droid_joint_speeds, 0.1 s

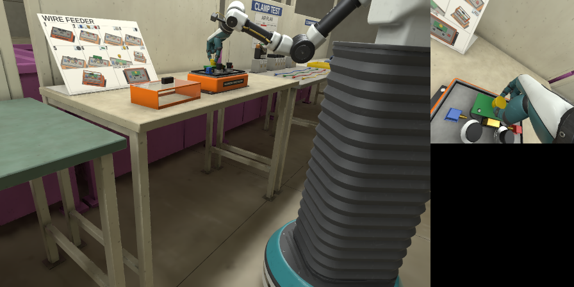R joints 29 19 85 -8 -88 44, 544 -435 976, 1 1 -100, 64 -77 0, 13, tips 17 28 124, 15 67 125, 7 44 64, -10 41 57, -22 41 52. Torso joints 417. Base. Camera 588 855 1089, -5 -92 -38, -100 4 6

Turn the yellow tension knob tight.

[0.15, -0.15, -0.23, -0.37, -0.20, 0.37, 0.99, 0.000, 0.000, 0.000, 0.000, 0.000, 0.000, 0.000, 0.000, 0.000, 0.000, 0.000, 0.000, 0.000, 0.000, 0.000, 0.000, 0.000, 0.000, 0.00]
